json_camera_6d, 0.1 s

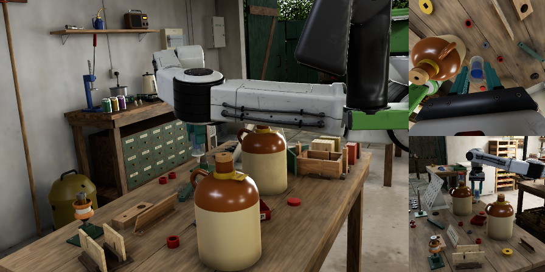R -23 6 1044, 7 97 24, -47 -18 86, 37. Base. Camera 551, -8 -97 -24
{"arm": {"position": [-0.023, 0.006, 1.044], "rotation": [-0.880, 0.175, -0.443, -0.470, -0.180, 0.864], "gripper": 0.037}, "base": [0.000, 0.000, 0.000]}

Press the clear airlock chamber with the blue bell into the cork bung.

{"arm": {"position": [-0.023, 0.006, 1.044], "rotation": [-0.880, 0.175, -0.442, -0.470, -0.180, 0.864], "gripper": 0.025}, "base": [-0.009, 0.001, -0.001]}
